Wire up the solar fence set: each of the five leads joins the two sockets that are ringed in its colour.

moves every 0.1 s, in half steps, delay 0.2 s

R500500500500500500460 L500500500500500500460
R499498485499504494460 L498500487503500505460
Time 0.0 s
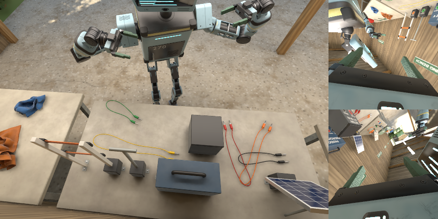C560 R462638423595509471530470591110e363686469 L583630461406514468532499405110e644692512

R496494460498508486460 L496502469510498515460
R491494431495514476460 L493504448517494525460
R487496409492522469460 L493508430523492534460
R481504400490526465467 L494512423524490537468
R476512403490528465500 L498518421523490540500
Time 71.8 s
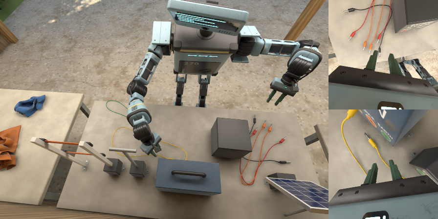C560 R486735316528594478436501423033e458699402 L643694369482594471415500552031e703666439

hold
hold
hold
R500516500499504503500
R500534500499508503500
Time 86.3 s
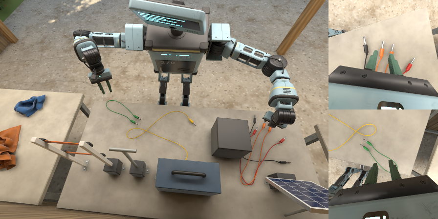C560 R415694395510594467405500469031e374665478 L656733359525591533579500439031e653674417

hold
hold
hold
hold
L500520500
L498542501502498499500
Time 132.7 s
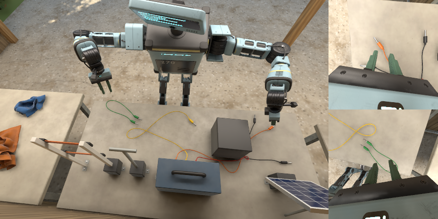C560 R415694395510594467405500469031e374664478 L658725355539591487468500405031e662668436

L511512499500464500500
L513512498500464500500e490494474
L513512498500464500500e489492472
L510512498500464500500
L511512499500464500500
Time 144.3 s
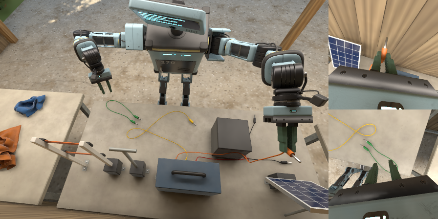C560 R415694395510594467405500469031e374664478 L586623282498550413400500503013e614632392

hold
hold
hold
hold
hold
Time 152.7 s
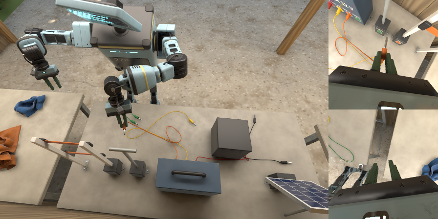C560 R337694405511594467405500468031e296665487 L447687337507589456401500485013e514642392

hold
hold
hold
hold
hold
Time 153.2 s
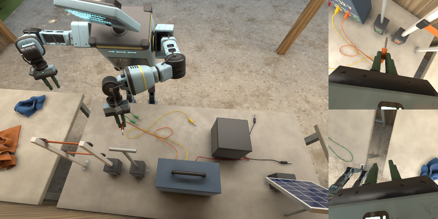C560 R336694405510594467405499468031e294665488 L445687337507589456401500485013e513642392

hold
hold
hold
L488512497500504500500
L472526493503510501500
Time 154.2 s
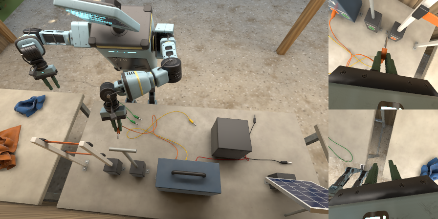C560 R336694405510594467405499468031e294665488 L437697335502591458400500496013e507648390

L468540471500514500500e465524497
L481522474500510500500e472516498
L491512480502506499500e483508501
L496502487
hold
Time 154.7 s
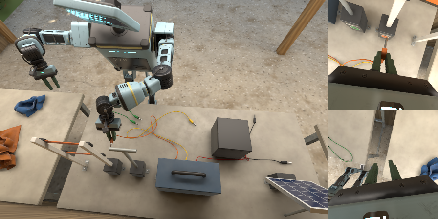C560 R336694405510594467405500468031e294665488 L427710329496592460401500511013e497656388

hold
hold
hold
hold
L500520500501502502500
L501544502
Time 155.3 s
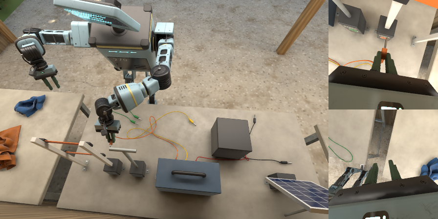C560 R336694405510594467405500468031e294665488 L426710327496592461401501512013e495657388

L503566501
L503580501
L503586496500502500500
L502582490e490540498
L499566485
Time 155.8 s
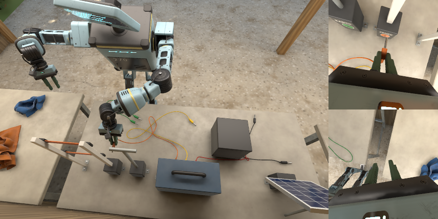C560 R336694405510594467405500468031e294665488 L427723327495592461401500512013e496664387

L499544483
L498524487
L498512492
L500506496
hold
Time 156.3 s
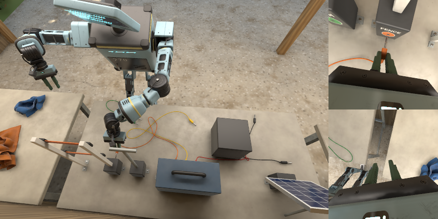C560 R336694405510594467405500468031e294665488 L427738324494592462401499513013e493673387

hold
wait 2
L498500496
L495502494
L495502494502502499500
L497500495
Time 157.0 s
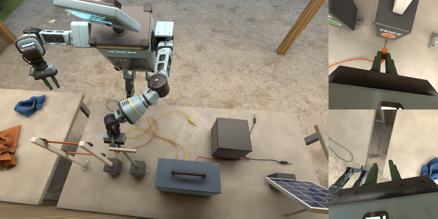C560 R336694405510594467405500468031e294665488 L427739323494592461401500513013e492673387

L499500494500500500500
L499500489
L498500487
L498500486
L498500486
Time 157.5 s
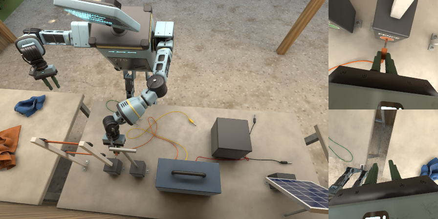C560 R336694405510594467405499468031e294665488 L426740321494592462401500514013e489674388

L499500483
L497500479
L496500478
L497500479
L497500475
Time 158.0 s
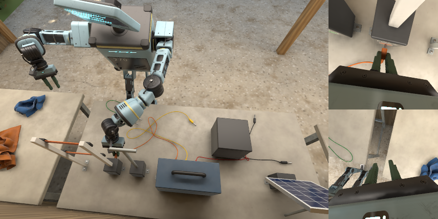C560 R336694406510594467405499468031e294665488 L425740317495593463401500513013e485676389

L497500470
L497498470
L495498471
L495498467
L497498466
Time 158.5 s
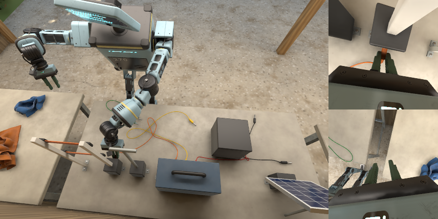C560 R336694406510594467405499468031e294665488 L425740314495594465401500513013e478677391

L497498470
L499498479
L499498489
L500498496
L500498500
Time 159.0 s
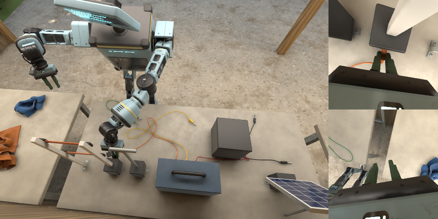C560 R336694406510594467405499468031e294665488 L425740314496594466401500513013e475678392

L498498501
hold
hold
L498498501497500499518
hold
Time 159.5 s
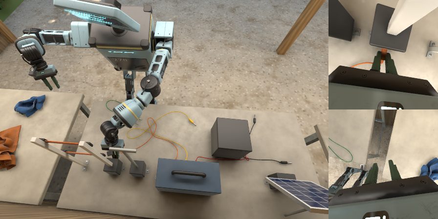C560 R336694405510594467405500468031e294665488 L425740314495593463401500513013e481677390

hold
L502500499
L502488504
L502468514e527470492
L506454531500494500500
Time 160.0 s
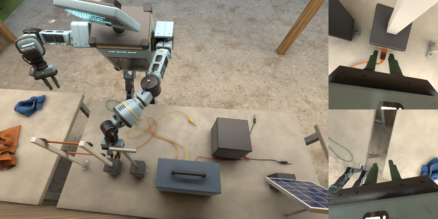C560 R336694405510594467405500468031e294665488 L425739314495592462401500513031e481677390

L513454551500480500500
L517464563500470500500
L517478563500466500500
L518488562500466500500
L520492561500466500500e521478499
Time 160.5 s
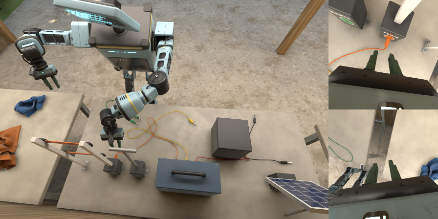C560 R336694405510594467405500468031e294665488 L428729326501592461400500497031e492667387

L519494559500466500500e513476500
L518496560500464500500e509486500
L517498558500464500500e509492500
L517500558502466499500
L519500558502466499500
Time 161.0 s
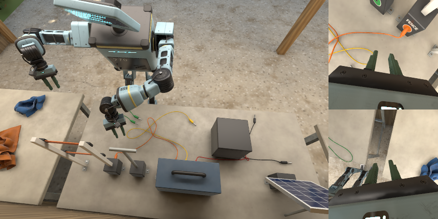C560 R336694405510594467405500468031e294665488 L433727343514591462406500465031e498662387

L519500558500464500500
L519502559500464500500
L519506559500466500500e504500500
L520510557500466500500e500500500
L521512554502464499500e500502500
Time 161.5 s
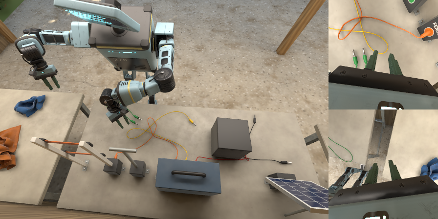C560 R336694405510594467405500468031e294665488 L438727357525591468421500439031e500661387

L522518547502466499500e502510499
L519524535500472500500e504518498
L515526522499480498500
L509520509500486500500
L504512503500492500500
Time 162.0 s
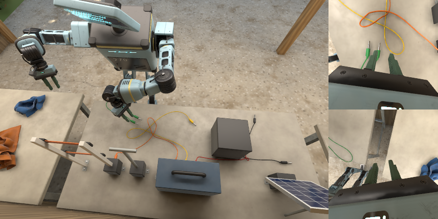C560 R336694405510594467405500468031e294665488 L444731371534591477444500417031e501663387

L503506501502496499500
L500502500
L499500498500500500500
hold
L500500500
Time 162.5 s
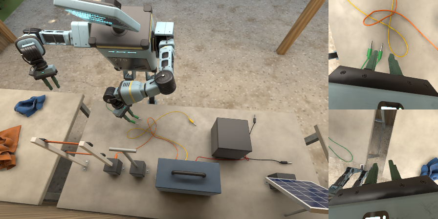C560 R336694405510594467405500468031e294665488 L445734372536591479449500414031e501665387

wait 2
L498520505
L496542511500502500500
L495556513
L496558511
L498546505
L499530503e494510501
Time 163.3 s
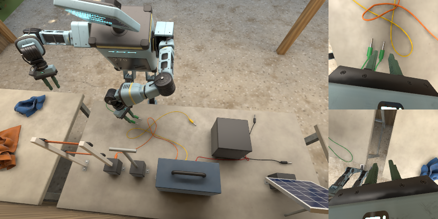C560 R336694405510594467405500468031e294665488 L444741374536591479448500414031e500670387

L498516501
hold
L500504500
hold
hold
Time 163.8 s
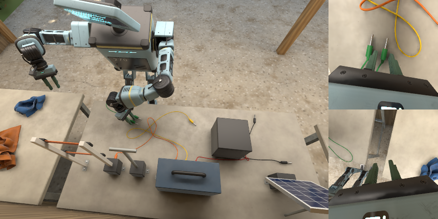C560 R336694405510594467405499468031e294665488 L444748375536591479448500414031e498674387

L500504500498502501469
hold
L498504496499500503500
hold
hold
hold
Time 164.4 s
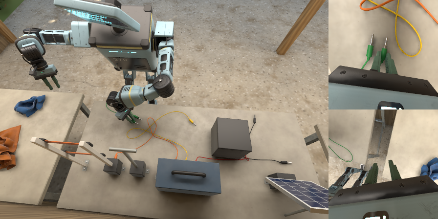C560 R336694406510594467405499468031e294665488 L444748375535591478448500415014e498674387

L501498497
L501486497
L500458500
L499426503
L500428500
L500462500
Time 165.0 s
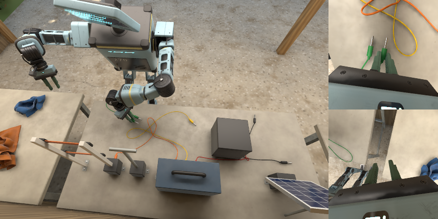C560 R336694405510594467405500468031e294665488 L444744375535591478448500415013e499671387

hold
hold
L500500500
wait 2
L504490489500508500500
L509478478500516500500e516476501
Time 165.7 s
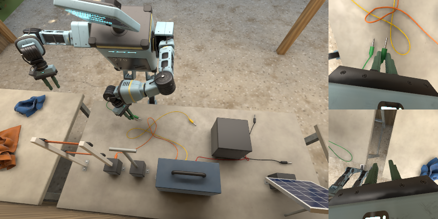C560 R336694405510594467405500468031e294665488 L444735375535591478448500415013e500667387

L516470464500526500500
L520468453500532500500
L523470447500534500500
L523470445500534500500
L523470445500536500500
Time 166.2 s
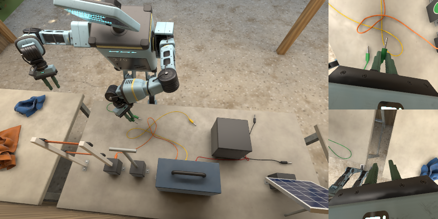C560 R336694405510594467405500468031e294665488 L447729367531591472433500426013e506662387

L523470445499536498500
L523472445499534498500e535480508
L522472443498534501500
L522472443498534501500
L522470443500536500500
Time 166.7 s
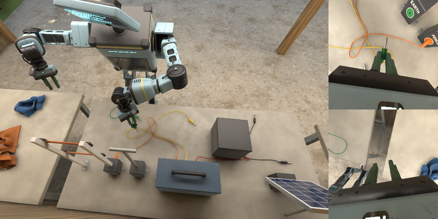C560 R336694405510594467405499468031e294665488 L453721352520591464413500451013e516657389

L522472443500536500500
L522474443499534498500
L519476442499534498500e519494507
L517478443498534501500e512498503
L513482447498530501500e507502501
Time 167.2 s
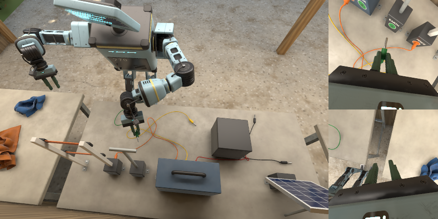C560 R336694405510594467405500468031e294665488 L459714336507591459402500483013e525655391

L508488456500526500500e500500500
L503494470499518498500e497504499
L501496479499512498500e497504499
L501500488500506500500
hold
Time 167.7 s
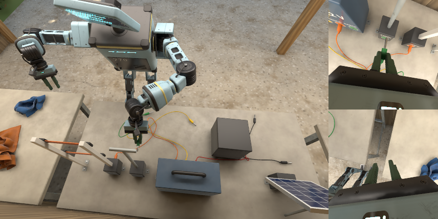C560 R336694405510594467405499468031e294665488 L462709323497591459400500508013e527655392

L499498498
hold
hold
hold
L499522503
L500544504500502500500
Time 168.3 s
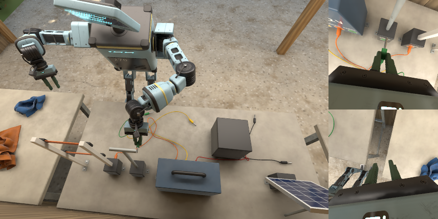C560 R336694405510594467405500468031e294665488 L462709322496591459401500511013e526656391

L502568504
L502580504500502500500
L500588500e496538495
L499584494500502500500e488536494
L498566487e487532495
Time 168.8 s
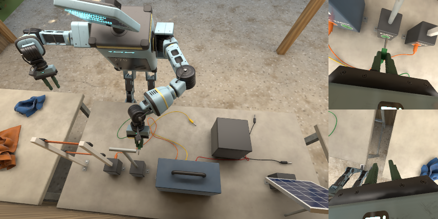C560 R336694405510594467405500468031e294665488 L462723323495591459401500512013e527663391

L497548484500502500500
L498526486
L500512491
hold
L499500498
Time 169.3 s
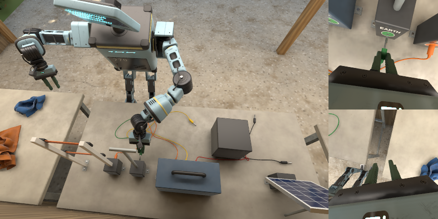C560 R336694405510594467405500468031e294665488 L461739320494591459401500514013e523671389

hold
hold
hold
L496500497502500499500
L495502494
L495502494
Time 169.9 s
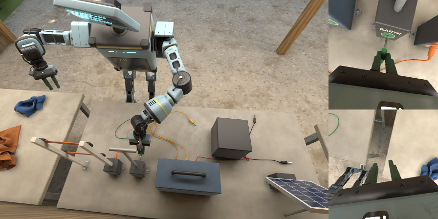C560 R336694405510594467405500468031e294665488 L461739319494591459401500514013e523671389

L499500494
L500498491
L499500489
L498500487
L498500486
